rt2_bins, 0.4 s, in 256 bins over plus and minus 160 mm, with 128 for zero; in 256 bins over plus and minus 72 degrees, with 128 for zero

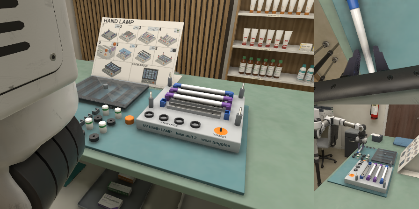R 543 344 31, 0 0 -100, 100 -1 0, 30. Base. Camera 145 -184 394, 82 32 -48, 36 -93 1

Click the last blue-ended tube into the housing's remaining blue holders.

0 128 128 128 128 128 128 249 128 128 128
